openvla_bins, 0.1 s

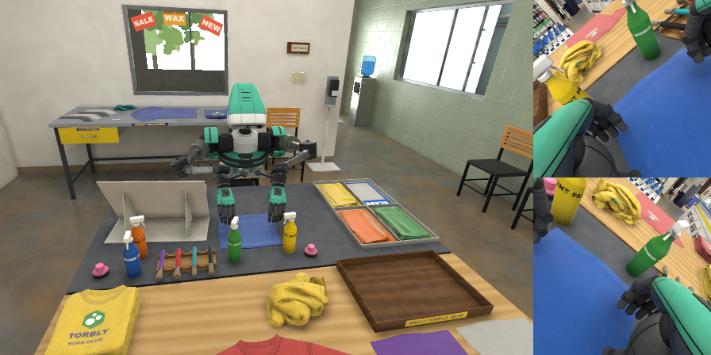R -161 181 1383, 0 92 38, 27 37 -89, 52, tips 15 13 124, 21 80 125, 4 81 126, -13 81 122, -27 83 110. L 20 176 1417, -14 91 39, 1 -39 92, 52, tips 15 -13 124, 21 -80 125, 4 -80 125, -13 -81 121, -28 -83 110. Base. Camera 806, 4 -91 -41

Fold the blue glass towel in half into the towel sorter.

127 134 129 128 128 128 139 128 128 128 128 128 128 128 128 128 128 128 128 128 128 128 127 133 129 128 128 128 138 128 128 128 128 128 128 128 128 128 128 128 128 128 128 128 128 128 128
